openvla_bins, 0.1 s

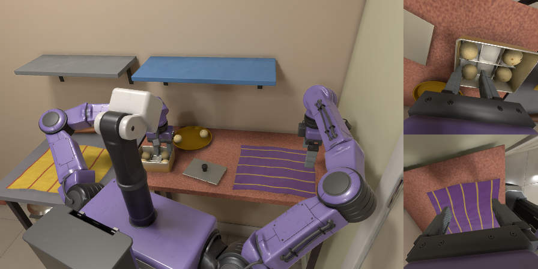R 362 66 940, 6 81 58, -23 58 -78, 94. L -147 71 1097, 7 75 66, -99 -5 16, 41. Base. Camera 1536, -6 -81 -59

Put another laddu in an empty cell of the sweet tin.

128 128 128 128 128 128 255 127 122 124 128 128 128 110 128 128 128
